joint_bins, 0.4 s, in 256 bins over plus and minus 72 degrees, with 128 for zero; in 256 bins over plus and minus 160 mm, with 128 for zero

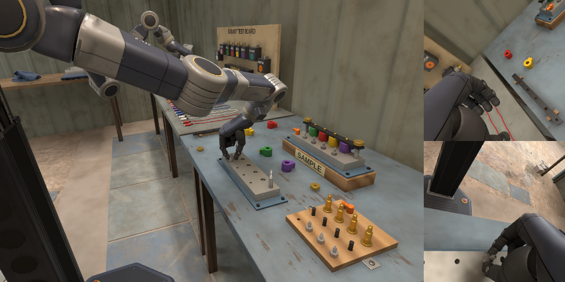R joints -2 64 -70 27 92 -96 -125, 479 -25 50, 0 1 -100, -87 50 0, 1, tips 16 36 124, 17 59 125, 6 45 63, -10 43 56, -22 42 51. L joints 70 46 -49 109 51 -96 -4, 439 346 250, 0 0 -100, -98 18 0, 39, tips 15 -20 124, 21 -75 125, 4 -74 125, -12 -75 122, -27 -77 109. Torso joints 636. Base. Camera 204 -688 425, 28 87 -41, 94 -33 -5

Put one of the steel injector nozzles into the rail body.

162 110 129 176 119 159 198 0 128 128 128 128 128 128 128 128 128 128 128 128 128 128 128 128 128 128 128 128 128 128 105 128 128 128 128 128 128 128 128 128 128 128 128 128 128 128 128 128 128 128
